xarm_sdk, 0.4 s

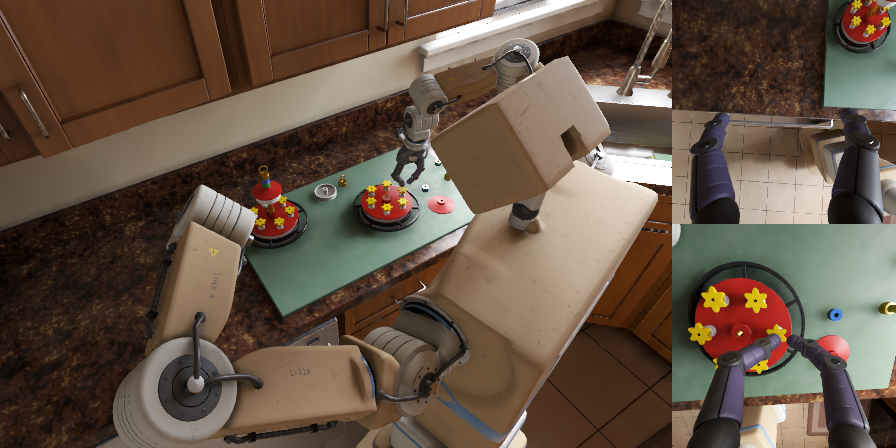R 442 -304 102, 16 -7 -98, -37 -93 0, 6, tips 0 -12 147, 0 11 147. L 407 351 294, 47 -8 -88, -17 -98 0, 126, tips 0 75 146, 0 -74 147. Base. Camera -127 521 917, 52 -49 -70, -72 -70 -4
right.set_servo_cartesian([441.5, -304.4, 102.4, 179.8, -10.0, -21.4])
right.set_gripper_position(41)
right.move_thumb(0.0, -11.8, 146.6)
right.move_index(0.0, 10.9, 146.6)
left.set_servo_cartesian([407.2, 350.7, 294.2, -179.9, -28.2, -10.1])
left.set_gripper_position(850)
left.move_thumb(0.0, 74.6, 146.0)
left.move_index(0.0, -74.0, 146.6)
base.move(0.0, 0.0, 0.0)

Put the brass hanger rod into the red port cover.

right.set_servo_cartesian([448.3, -335.5, 138.4, 179.5, -8.2, -18.6])
right.set_gripper_position(171)
right.move_thumb(0.0, -21.4, 146.3)
right.move_index(0.0, 20.9, 146.6)
left.set_servo_cartesian([407.2, 351.0, 294.1, -179.9, -28.2, -10.1])
